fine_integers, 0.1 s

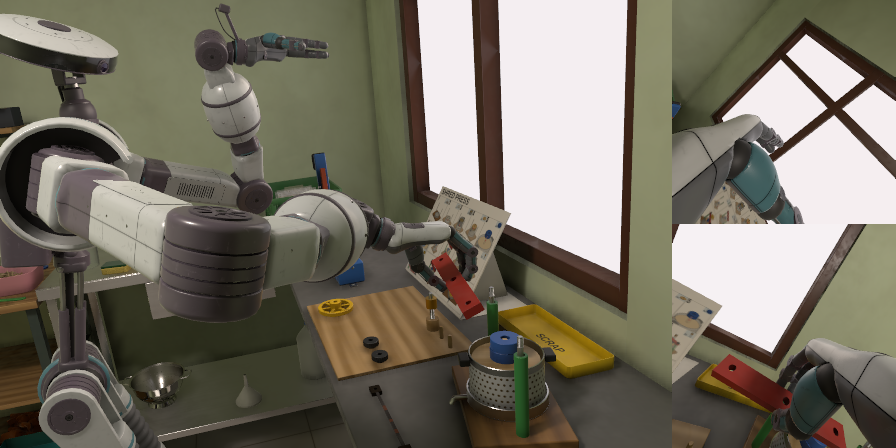R 679 -380 225, 43 -10 -90, 83 -34 44, 32, tips 21 31 153, 34 83 155, 9 83 154. L 610 94 721, 71 -69 -17, -69 -72 3, 119, tips 21 14 152, 30 -130 154, 6 -130 154. Base. Camera 109 -1245 631, 35 90 -26, 92 -38 -11
67934,-37986,22482,22848,15686,4325,3195,2147,3069,15314,3404,8290,15463,853,8319,15429,61046,9428,72088,19416,-7559,16164,11900,2138,1352,15194,2992,-12960,15360,579,-13012,15448,0,0,0

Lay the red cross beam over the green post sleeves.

68568,-42441,24285,23816,15724,3190,1698,2444,5980,14481,3231,6838,15063,781,6963,14921,61017,9471,72045,19426,-7550,16162,11900,2133,1348,15195,2992,-12954,15362,579,-13005,15449,-2,-8,1
